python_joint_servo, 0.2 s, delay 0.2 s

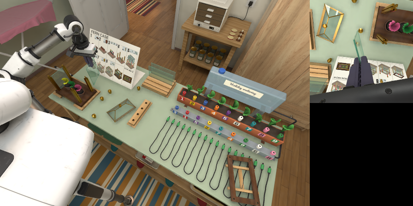R joints -73 109 66 103 -115 -107 -46, 654 126 302, 1 0 -100, -14 99 0, 2. Torso joints 608. Base. Camera 118 -395 916, 54 15 -83, 29 -96 1
arm.servo_j([-1.278, 1.907, 1.144, 1.802, -2.015, -1.874, -0.807])
arm.gripper.move(0.002)
torso.move(0.608)
base.move(0.000, 0.000, 0.000)

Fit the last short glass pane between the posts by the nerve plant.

arm.servo_j([-1.478, 1.918, 1.113, 1.788, -2.036, -1.907, -0.322])
arm.gripper.move(0.000)
